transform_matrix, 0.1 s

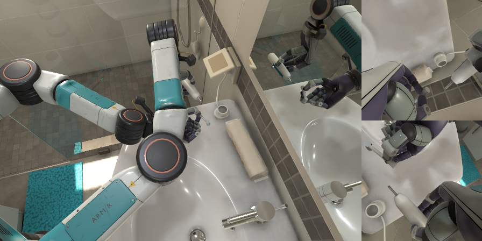R 668 -191 1027, 58 -36 -73, -72 21 -67, 24, tips 15 27 122, 21 66 123, 4 66 123, -13 63 120, -28 63 108. L 586 -287 1053, 80 -57 18, 0 30 95, 0, tips 17 -38 104, 19 -56 103, 7 -33 70, -8 -29 64, -17 -31 57. Camera 262 -409 1633, 41 25 -88, 51 -86 -1
right matrix: -0.395 -0.716 0.576 0.668 -0.908 0.208 -0.364 -0.191 0.140 -0.667 -0.732 1.027; gripper: 0.024; thumb: 0.015 0.027 0.122; index: 0.021 0.066 0.123; middle: 0.004 0.066 0.123; ring: -0.013 0.063 0.120; little: -0.028 0.063 0.108
left matrix: 0.594 -0.005 0.804 0.586 0.768 0.298 -0.566 -0.287 -0.237 0.954 0.181 1.053; gripper: 0.000; thumb: 0.017 -0.038 0.104; index: 0.019 -0.056 0.103; middle: 0.007 -0.033 0.070; ring: -0.008 -0.029 0.064; little: -0.017 -0.031 0.057

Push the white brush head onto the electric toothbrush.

right matrix: -0.394 -0.715 0.577 0.669 -0.908 0.208 -0.363 -0.190 0.139 -0.667 -0.732 1.027; gripper: 0.009; thumb: 0.016 0.039 0.119; index: 0.020 0.059 0.121; middle: 0.005 0.062 0.122; ring: -0.012 0.061 0.119
left matrix: 0.597 -0.006 0.802 0.609 0.766 0.300 -0.568 -0.291 -0.237 0.954 0.184 1.054; thumb: 0.018 -0.044 0.100; index: 0.020 -0.051 0.100; ring: -0.008 -0.029 0.063; little: -0.016 -0.031 0.058
